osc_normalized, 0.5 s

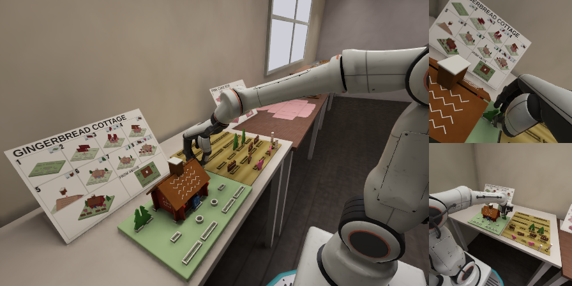R 600 -9 76, 7 2 -100, 100 -1 7, 17, tips 21 47 176, 33 86 178, 8 85 177, -14 58 86, -30 56 78. Base. Camera 177 470 482, 51 -73 -46, -83 -56 -5

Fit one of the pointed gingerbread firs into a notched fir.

[0.003, -0.038, 0.362, -0.011, 0.009, -0.042, 0.68, -0.001, -0.017, 0.000, 0.000, 0.018, 0.000, 0.000, 0.021, 0.000, 0.001, -0.005, 0.022, 0.000, -0.006, 0.022, 0.000, 0.000, 0.000]
